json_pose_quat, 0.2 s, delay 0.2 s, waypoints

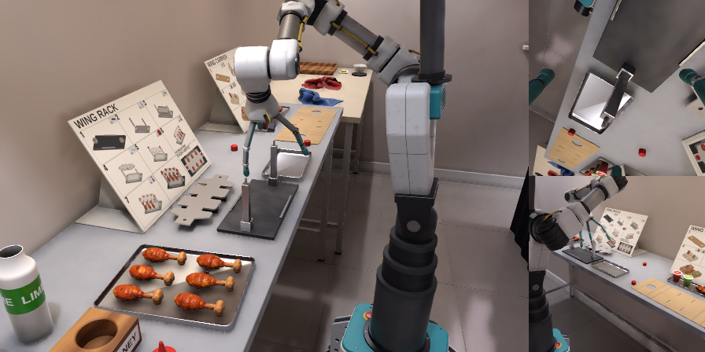R 400 60 968, 7 -48 -87, 98 19 -3, 175, tips 0 -96 200, 83 48 200, -83 48 200. Base. Camera -52 1040 1399, 39 -81 -43, -90 -43 0
{"arm": {"position": [0.400, 0.060, 0.968], "rotation": [0.186, 0.613, 0.748, -0.171], "gripper": 0.175, "thumb": [0.000, -0.096, 0.200], "index": [0.083, 0.048, 0.200], "middle": [-0.083, 0.048, 0.200]}, "base": [0.000, 0.000, 0.000]}

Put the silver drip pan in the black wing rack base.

{"arm": {"position": [0.403, 0.048, 1.018], "rotation": [0.183, 0.613, 0.749, -0.170], "index": [0.083, 0.049, 0.200]}}
